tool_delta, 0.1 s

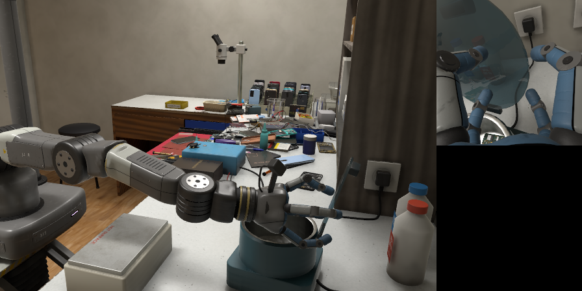R 192 297 575, 99 12 -1, -11 88 -47, 65, tips 0 -39 123, 39 0 123, 0 39 123, -40 0 123. Camera 487, 0 29 96, 100 -2 0

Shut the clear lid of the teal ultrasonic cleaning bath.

R496492501505498492501t500500500i501500500m500500500r500500500
